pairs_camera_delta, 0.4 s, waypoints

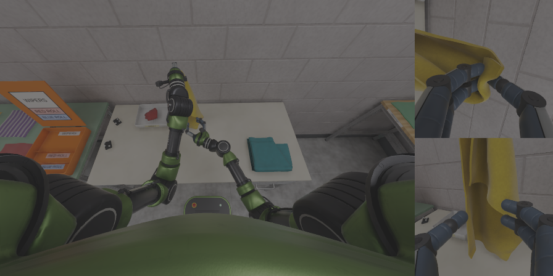R -83 -88 793, -44 -77 45, 90 -39 21, 43, tips 0 -30 145, 12 31 146, -12 30 146. L -144 -304 651, -16 -59 79, -8 -79 -61, 0, tips 0 10 145, 12 -7 146, -12 -6 147. Base. Head 0 62. Camera 1824, 0 -47 -88

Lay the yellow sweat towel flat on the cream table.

R: position x=-52 y=-14 z=-11 rotation rx=+0.3 ry=+2.9 rz=+5.5 grip=+7 thumb thumb_x=+0 thumb_y=-4 thumb_z=+0 index index_x=+0 index_y=+2 index_z=+0 middle middle_x=+0 middle_y=+3 middle_z=+0 | L: position x=-1 y=+0 z=+0 rotation rx=+0.1 ry=+0.0 rz=+0.0 thumb thumb_x=+0 thumb_y=-33 thumb_z=-21 index index_x=+0 index_y=+26 index_z=-15 middle middle_x=+0 middle_y=+27 middle_z=-15 | base forward=+0 left=+0 turn_left=+0.0
